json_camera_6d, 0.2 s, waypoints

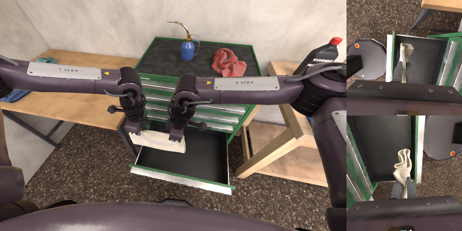R 5 99 598, -12 59 80, -18 78 -60, 10. L -158 75 616, -10 60 79, 19 -77 61, 8. Base. Head 6 52. Camera 1386, 0 -62 -79
{"right": {"position": [0.005, 0.099, 0.598], "rotation": [0.975, 0.222, -0.011, -0.184, 0.777, -0.602], "gripper": 0.010}, "left": {"position": [-0.158, 0.075, 0.616], "rotation": [-0.978, -0.207, 0.038, 0.187, -0.771, 0.609], "gripper": 0.008}, "base": [0.000, 0.000, 0.000], "head": [0.098, 0.900]}

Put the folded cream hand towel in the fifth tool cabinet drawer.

{"right": {"position": [0.006, 0.122, 0.626], "rotation": [0.976, 0.218, -0.009, -0.179, 0.779, -0.601], "gripper": 0.005}, "left": {"position": [-0.158, 0.099, 0.646], "rotation": [-0.978, -0.205, 0.037, 0.186, -0.777, 0.601], "gripper": 0.007}, "base": [0.000, -0.001, 0.000], "head": [0.100, 0.900]}
